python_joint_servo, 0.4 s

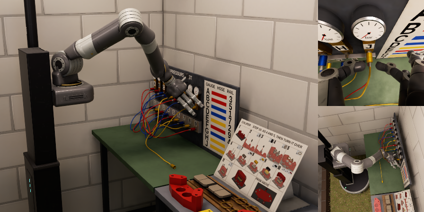R joints 55 57 56 118 65 -43 19, 697 -102 251, 63 -10 -77, -16 -99 0, 23, tips 0 -25 157, 30 101 173, 0 21 161, -30 101 173. Torso joints 987. Base. Camera -508 -1946 830, 47 85 -26, 88 -48 -1
arm.servo_j([0.963, 0.989, 0.981, 2.051, 1.129, -0.746, 0.324])
arm.gripper.move(0.023)
arm.move_thumb(0.000, -0.025, 0.157)
arm.move_index(0.030, 0.101, 0.173)
arm.move_middle(0.000, 0.021, 0.161)
arm.move_ring(-0.030, 0.101, 0.173)
torso.move(0.987)
base.move(0.000, 0.000, 0.000)

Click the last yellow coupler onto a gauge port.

arm.servo_j([0.993, 0.836, 1.044, 2.243, 1.253, -0.943, 0.627])
arm.gripper.move(0.029)
arm.move_thumb(0.000, -0.028, 0.158)
arm.move_index(0.030, 0.124, 0.158)
arm.move_middle(0.000, 0.024, 0.160)
arm.move_ring(-0.030, 0.123, 0.158)
